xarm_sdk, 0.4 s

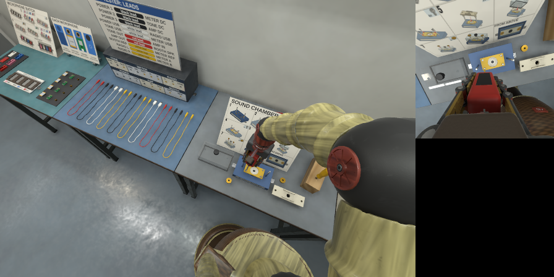R 400 265 192, 0 0 -100, 4 -100 0, 41. Base. Camera 27 235 986, 38 29 -88, 61 -79 0
arm.set_servo_cartesian([400.2, 265.4, 191.8, 179.9, -0.1, 2.1])
arm.set_gripper_position(265)
base.move(0.0, 0.0, 0.0)

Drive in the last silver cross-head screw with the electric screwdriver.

arm.set_servo_cartesian([400.7, 265.6, 187.9, 179.9, -0.1, 2.0])
arm.set_gripper_position(204)
